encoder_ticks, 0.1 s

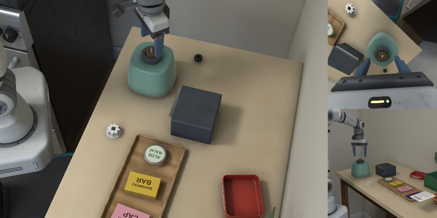R joints -1 5 104 0 71 166, 494 12 160, 0 1 -100, -26 96 1, 72. Torso joints 385. Camera 347 -834 1077, 12 56 -82, 98 -20 0
2032,2105,3235,2052,2853,3936,72,385

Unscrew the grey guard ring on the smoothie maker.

2032,2112,3258,2052,2823,3936,72,385
